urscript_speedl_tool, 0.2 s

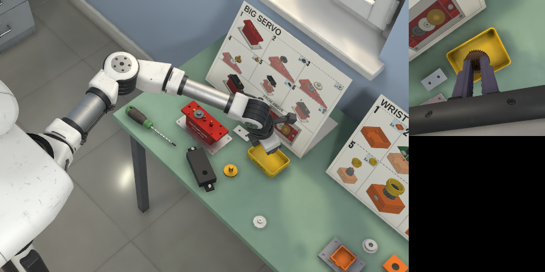R 265 1404 877, 32 94 15, 42 0 -91, 12. Camera 1494, 4 84 54, 100 -5 0

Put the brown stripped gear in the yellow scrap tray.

speedl(in_tool([-0.063, -0.013, 0.152, 0.00, 0.00, 0.00]), a=5)
rq_move(255)
